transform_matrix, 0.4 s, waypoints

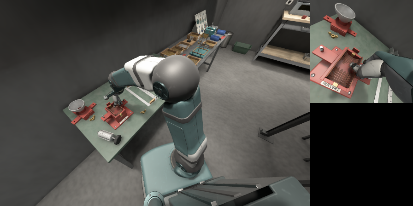R 472 272 96, -26 -11 -96, 85 45 -28, 0, tips 51 53 114, 21 45 119, 4 46 118. Base. Camera 12 154 648, 59 -15 -79, -25 -97 0
matrix: -0.467 0.846 -0.256 0.472 0.884 0.455 -0.110 0.272 0.024 -0.277 -0.960 0.096; gripper: 0.000; thumb: 0.051 0.053 0.114; index: 0.021 0.045 0.119; middle: 0.004 0.046 0.118
base: 0.000 0.000 0.000

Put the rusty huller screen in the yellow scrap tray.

matrix: -0.467 0.847 -0.254 0.471 0.884 0.455 -0.109 0.273 0.023 -0.276 -0.961 0.093; thumb: 0.052 0.053 0.114; index: 0.020 0.045 0.120; middle: 0.005 0.047 0.118
